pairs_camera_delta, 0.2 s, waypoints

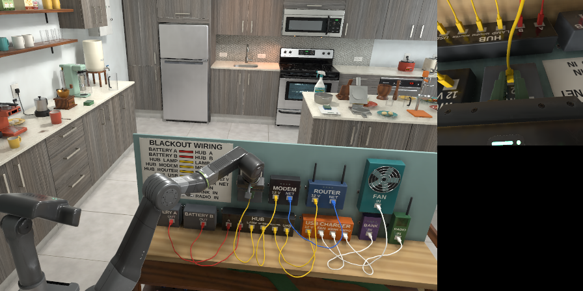R 136 218 1447, 3 62 78, -99 -7 10, 12. Base. Camera 983, 2 -92 -40

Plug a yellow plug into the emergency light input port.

position x=+1 y=+0 z=+1 rotation rx=+0.3 ry=+0.2 rz=-0.1 grip=+13 | base forward=+0 left=-1 turn_left=+0.0
